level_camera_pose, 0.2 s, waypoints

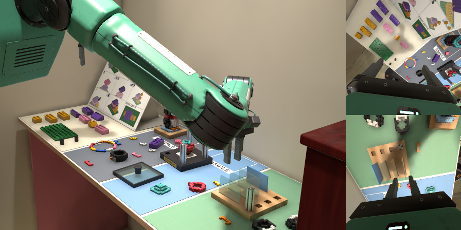R 186 561 1213, 0 100 0, -81 0 -58, 30. L -289 418 1750, 0 100 0, 95 0 -30, 110. Base. Camera 709, 1 34 94, 100 -2 0
R546640553500600500419500442030 L428605687500600500595500470110 B500500500

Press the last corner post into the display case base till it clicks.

R552641544500600500419500441030 L428604687
